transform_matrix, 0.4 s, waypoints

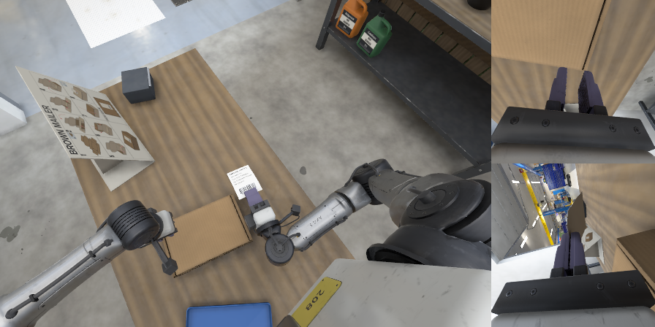R 305 -158 967, 93 -32 -18, -17 6 -98, 0. L 389 92 985, 0 0 -100, 32 95 0, 20. Base. Head -43 69. Camera 201 -38 1616, 27 -25 -93, -68 -73 0
right matrix: -0.325 -0.166 0.931 0.305 -0.946 0.057 -0.320 -0.158 0.000 -0.985 -0.175 0.967; gripper: 0.000
left matrix: -0.948 0.318 -0.002 0.389 0.318 0.948 0.001 0.092 0.002 0.001 -1.000 0.985; gripper: 0.020
base: 0.000 0.000 0.000
head: -0.749 1.196

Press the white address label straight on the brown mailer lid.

right matrix: -0.322 -0.165 0.932 0.281 -0.947 0.056 -0.317 0.001 0.000 -0.985 -0.174 0.959
left matrix: -0.948 0.319 0.002 0.397 0.319 0.948 0.000 0.092 -0.002 0.000 -1.000 0.983
